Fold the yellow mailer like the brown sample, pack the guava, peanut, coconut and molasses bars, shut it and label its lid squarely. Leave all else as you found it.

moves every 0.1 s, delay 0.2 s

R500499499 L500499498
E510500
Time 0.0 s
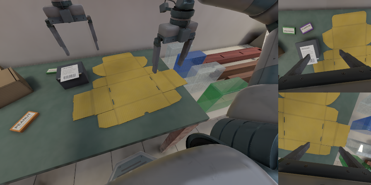C550 R532572343500600500592500539128e614520335 L429564368500600500592500539128e392509292 E477549

E535500
R499499498 L499499499 E568500
L499499499 E598500
E615500
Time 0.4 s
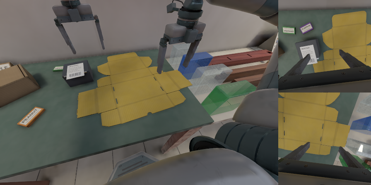C550 R537572342500600500594500535128e619520329 L436564371500600500594500535128e395509297 E479549

E614500
E594500
E560500
hold
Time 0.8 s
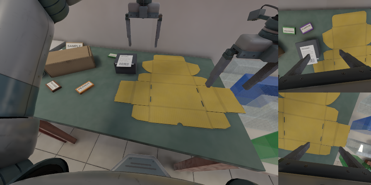C550 R587572308500600500599500485128e653520257 L513564383500600500599500485128e441509338 E508549

hold
hold
hold
hold
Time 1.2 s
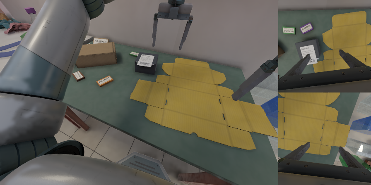C550 R598572294500600500595500470128e656520234 L536564379500600500595500470128e458509346 E517549

hold
R499498499
R499494499e500496502 L499495499e502497500
R499487499e500488502 L499487499e502490500
R499478499e500480502 L499477499e502481500
R498472499e499474502 L498471499e503476500
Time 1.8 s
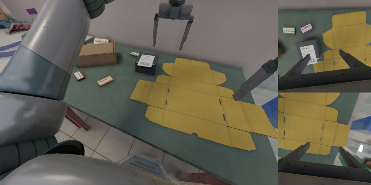C550 R598571294500600500595500470128e655520233 L536564379500600500595500470128e459509346 E517549

R498469499e499473502 L498469499e503475500
R499471500e499474502 L498471499e503476500
R499476500e500477502 L499477499e502478501
R499485500e501483502 L499486499e502484501
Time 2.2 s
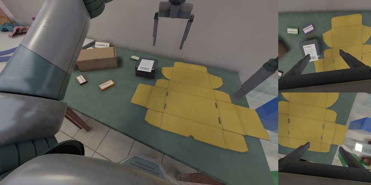C550 R598570294500600500595500470128e655521234 L536562379500600500595500470128e459509346 E517549

hold
R499498499
hold
hold
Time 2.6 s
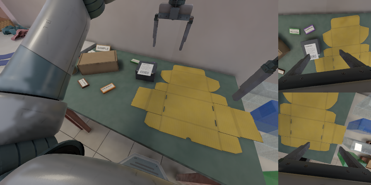C549 R598572294500600500595500470128e656520234 L536564379500600500595500470128e458509346 E517549

hold
B497498500
B488492499
L499498498 B477485499
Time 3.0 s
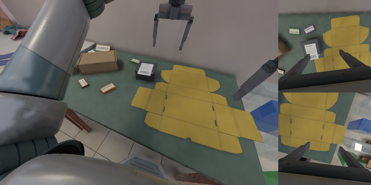C550 R598572294500600500595500470128e656520233 L536564379500600500595500470128e458509346 E517549

B466477498
B458472497
B452468497
B450467498
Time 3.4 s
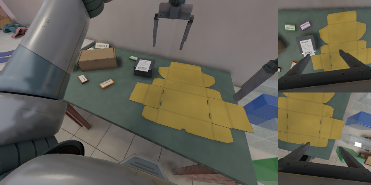C550 R598571293500600500595500470128e655520235 L536564378500600500595500470128e457508347 E517549

B450467498
B454470497
B460474497
B468479498
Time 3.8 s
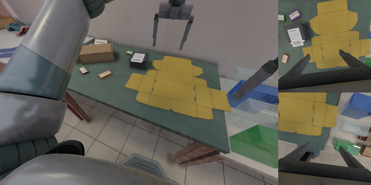C549 R598572294500600500595500470128e655520237 L536564379500600500595500470128e457508349 E517549

B478485499
B490493499
hold
hold
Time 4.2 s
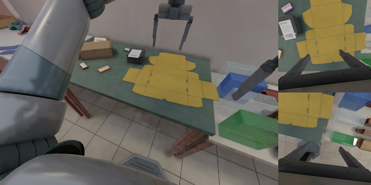C549 R598572295500600500595500470128e655520236 L536564380500600500595501470128e458509348 E517549

hold
hold
hold
hold
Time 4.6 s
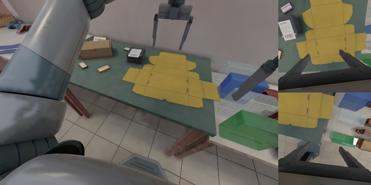C550 R598572294500600500595500470128e656520233 L536564379500600500595500470128e459509345 E517549

hold
hold
hold
hold
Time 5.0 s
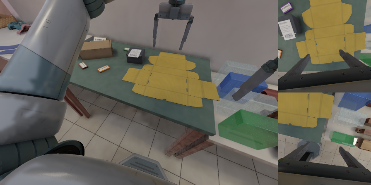C550 R598572294500600500595500470128e655520233 L536564379500600500595500470128e458509346 E517549

hold
hold
R497500500
R494500500500501502500
R490502500499502504500
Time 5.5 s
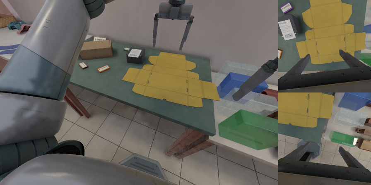C550 R598572294500600500595500470128e655520233 L536564379500600500595500470128e458509346 E517549

R487503501499503507500
R482504502499505509500
R478504502498506511500
R473504502497507513500
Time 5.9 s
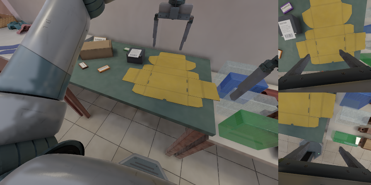C550 R596573294495600499595504468128e656521234 L536564379500600500595500470128e458509346 E517549

R469504503497509515500
R466503504496511517500e501508505
R463501506495512519500e502509504
R460499508493514521500e502511506
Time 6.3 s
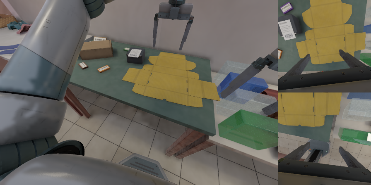C550 R587574295480598497590517459128e656523235 L536564379500600500595500470128e458509346 E517549

R457496510492516523500e502514507
R456492512491518525500e503516505
R457487516489520526500e503516505
R459483520487522527500
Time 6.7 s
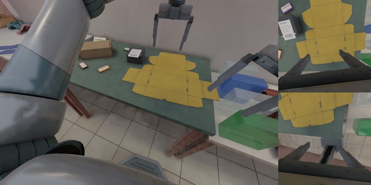C550 R575575298458591495577533445128e657527237 L536564379500600500595500470128e458509346 E517549

R462480525485525528500
R467477531483527529500
R473475538480528531500
R481475545478530531500
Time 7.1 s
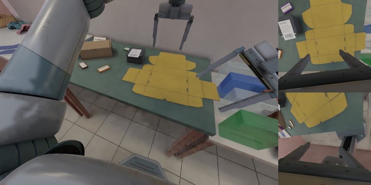C550 R560570304431572498547543423128e658532239 L536564379500600500595500470128e458508346 E517549

R489477551476532532500
R500480557473533532500
R511486563471534533500
R524494568469536533500
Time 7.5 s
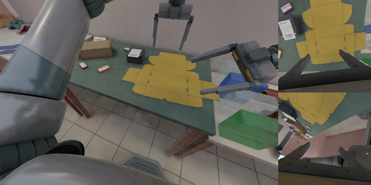C550 R550561321409538516494525403128e659540240 L536564379500600500595500470128e458508345 E517549

R535504570468537533500
R545514570467537533500
R552522569467537531500
R554524568469537529500
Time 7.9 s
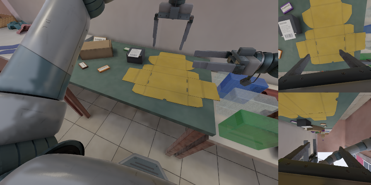C550 R558558345412512546452477415128e660548240 L536564379500600500595500470128e458508345 E517549

R550520567473536526500
R542510566477534523500
R534498564481531519500e486487539
R527488560484530516500e482480544
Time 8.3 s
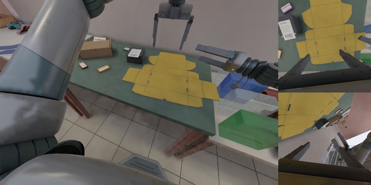C550 R574565367434508574441434454128e659553243 L536564379500600500595500470128e458508346 E517549

R523483554485529513500e479475545
R519482546485529512500e477470543
R518482538486529511500e473466543
R516483530486529510500
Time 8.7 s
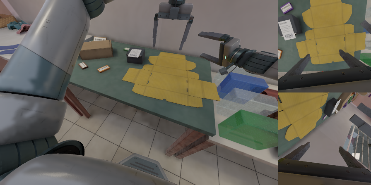C550 R588565393467516593452413499128e654547257 L536564379500600500595500470128e458508345 E517549

R515483522487529508500
R513483513487529508500e467463535
R513482506488529508500e465462532
R514482500488531510500
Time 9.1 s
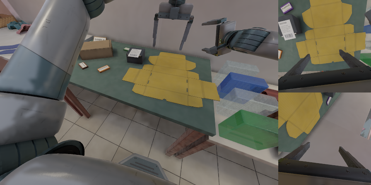C550 R595560405498531595469410529128e645534271 L536564379500600500595500470128e458508345 E517549

R514485495487532515500
R513493491487534521500
R512506488487535527500
R509522485487536531500e474499525
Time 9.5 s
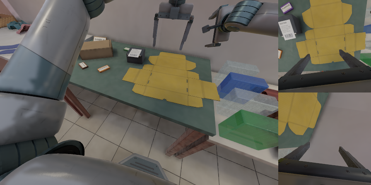C550 R601554407527548584497414550128e633522281 L536564379500600500595500470128e459508345 E517549

R507536484487536533500e479506522
R504544483488536532500e483511519
R501546482489535530500e486516518
R498544482490533528500e489517516
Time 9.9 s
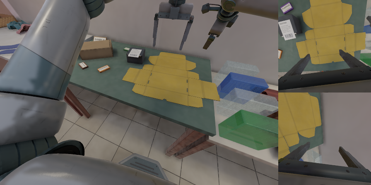C550 R605561402536573558551432553128e624520289 L536564379500600500595500470128e459508345 E517549

R495540482490532525500e489517515
R492534483490530522500e488516515
R490529484490528520500e488515514
R489524485490525518500e489514513
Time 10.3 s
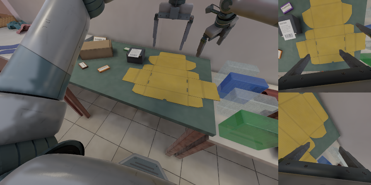C550 R605578396525591534589465528128e621525294 L536564379500600500595500470128e458508345 E517549

R489521486491523515500e490514512
R489518487491521513500e490514511
R489515489492518511500e491512508
R490511491493516510500e491510508
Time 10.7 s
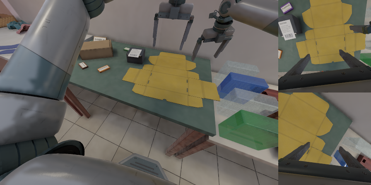C550 R602588390511598515599489499128e618530298 L536564379500600500595500470128e458508345 E517549

R491508492495513508500e493508508
R492506493495511506500
R494504495496508505500
R495502496498505503500
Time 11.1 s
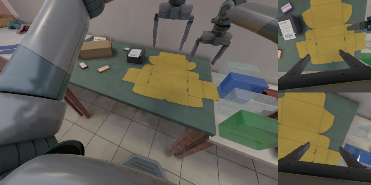C550 R598593387500600505597501478128e616533300 L536564379500600500595500470128e458508345 E517549

R497501497499502502500
hold
hold
hold
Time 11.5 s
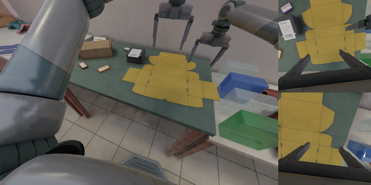C550 R597595386495600502595505470128e615534301 L536564379500600500595500470128e458508345 E517549

hold
hold
R499498498
hold
R499497498
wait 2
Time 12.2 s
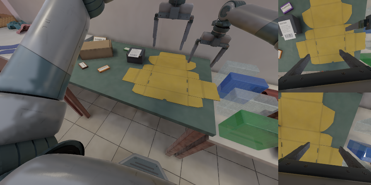C550 R596594386495600501595505470128e615534301 L536564379500600500595500470128e458508345 E517549

R499499499
R499500499500501500491 L499501499500502499482
R499506499 L503512500502514496500
R499513499500500500487 L506525501504528492475
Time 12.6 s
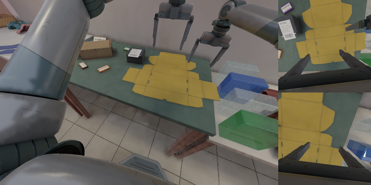C550 R596594386495600502595505470128e615534301 L536564379500600500595500470128e458508345 E517549

R499518499 L509534501506539489500
R499519499500500500496 L510537501506543488481e475532515
R499519499 L510537500507543488500
R499519498 L511537499506543487481
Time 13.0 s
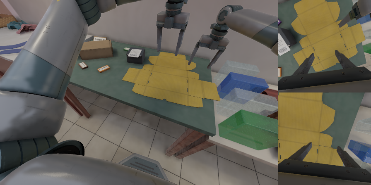C550 R596599386495600501595506470106e616536301 L539573379510599503578494438077e453514349 E517549

R499520499 L511537498506543487500
R499521499501500499496e499510503 L510537498506544487482
R499520499 L510538498507544488500
R500517498 L509540498507543488489e492544507
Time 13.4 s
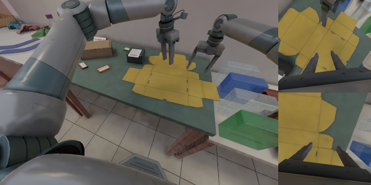C550 R596606386495600501595505470106e617541301 L542585379525597501539491408054e444528354 E517549

R500515498500500500500 L508545497506537489500
R500513499 L506550497504530491500
R499512499 L503547498503518494500
R499511499 L501539499
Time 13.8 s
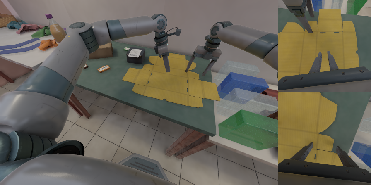C550 R597613386496600502595505470102e618543301 L546600379537592491486497401025e440544357 E517549

R500508498 L500525499501502499500
R500506498 L500515498
R500506499 L500509498
R500506499 L499507498
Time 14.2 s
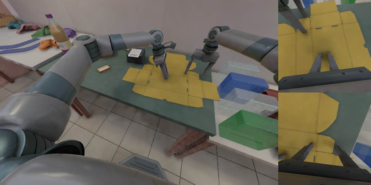C550 R596618386495600502595505470102e618546301 L547616378540591487470500405025e440556357 E517549

R499504499 L499506498
hold
hold
R496502500 L498511497
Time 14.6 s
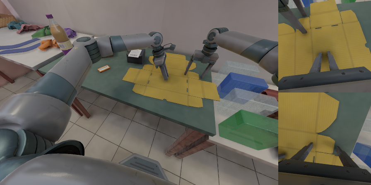C550 R597619386496600502595504470102e618547301 L547617379541590488470501405025e440557357 E517549

R492500502 L497515496e501506500
R489500502
R488500503
R492500502
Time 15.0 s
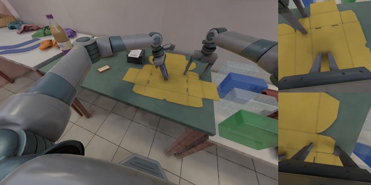C549 R596619386497600502595504470102e617547302 L547618379542590488470501405025e439557358 E517549

R494499501
R496497501
R496494501
R495489501
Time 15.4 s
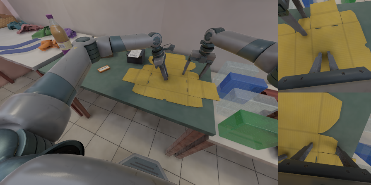C549 R594619387497600501595504470103e616547303 L547618379542590488470501405025e439557358 E517549

R495486501
R493483501
R492482502 L498516496
R490481503
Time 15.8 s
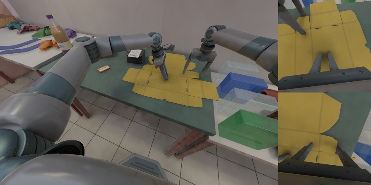C549 R593616387496600502595504469103e616546303 L547618379542590488470501405025e439557358 E517549

R488481503
R487482504e489489505
R488486503
R503497499
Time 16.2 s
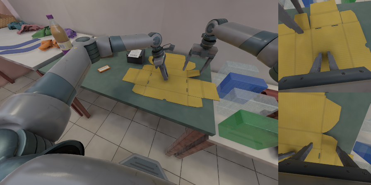C549 R591609388496600502595504469103e614543304 L547618379542590488470501405025e439557358 E517549

R517509494
R521525493
R512533496
R499527500
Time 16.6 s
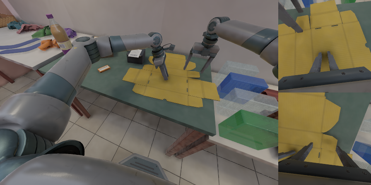C549 R594609387496600502595504470102e615541303 L547617379542590488470501405025e439557358 E517549

R490512503
R489494503
R490485502500500500487
R491479502
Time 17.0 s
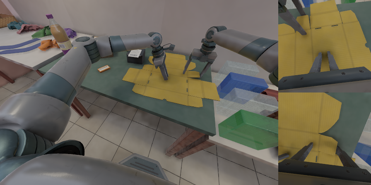C549 R593617387495600502595505470103e616547303 L547617379542590488470501405025e439557358 E517549

R487478503500500501483e490489504
R486480503e489489505
R482483504500500501485e487490507
R481486505500500503500
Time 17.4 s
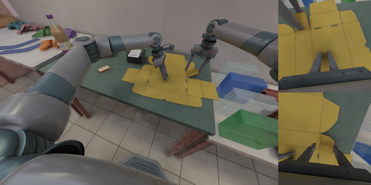C549 R591609388496600502595504470077e614543304 L546618379541590488470501405025e439557358 E517549

R477491507501500505487
R477493507502500505500
R476495507502501505486
R476501507502500505500
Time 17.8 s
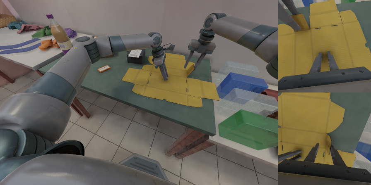C549 R585604390493600502595507470050e611540306 L547618379542590488470501405025e439557358 E517549

R477507507501500505500
R478515507501500505500
R478521507501500505500
R481529506
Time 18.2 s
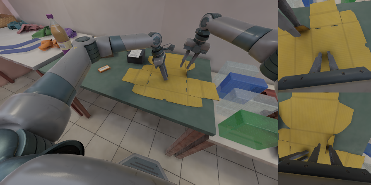C549 R576605393488599504594513470036e608541308 L547618379542590488470501405025e439557358 E517549

R486531504501500502500e493516505
R492524502
R498508499501499500497
R503485492501494500500
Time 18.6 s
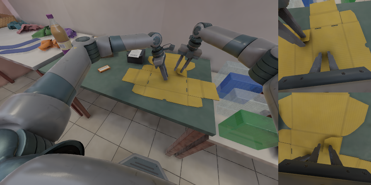C549 R570615395484599505594517470036e605547310 L547618379542590488470501405025e439557358 E517549

R506468483502488499503
R507458470502477498500
R505463458502468496510
R500477451502460494500e526484482
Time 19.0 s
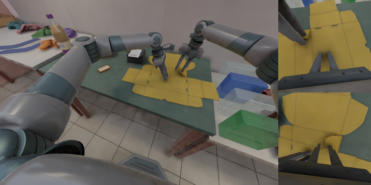C550 R571609391484599505597516480036e608545308 L547617379542590488470501405025e439557358 E517549

R496490448501457492511e523487482
R492498447500455491500e518491485
R490502446500454491517e516495487
R482505445501455492500e513497489
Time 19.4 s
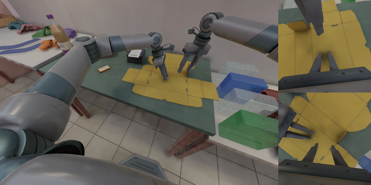C549 R570601374491600502595508529057e619538300 L547618379541590488470501405025e439557358 E517549

R473509444501456494519e510500492
R463514444502458495500e504502497
R458518447502461497509e498506503
R461526457501468498500e496511506
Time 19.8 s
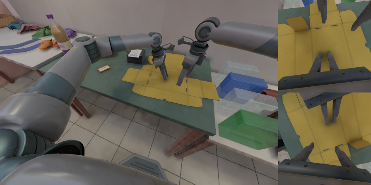C549 R562603354500600503565498576093e625536295 L547618379541590488470501405025e439557358 E517549

R470531469500477499500
R483533483500487500500
R493528494
R499519499
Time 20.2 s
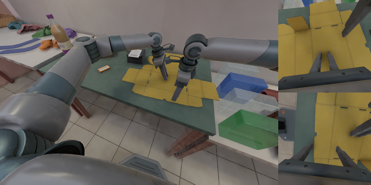C549 R550612339502600505533494594102e624539297 L547617379542590488470501405025e439557358 E517549

hold
hold
hold
hold
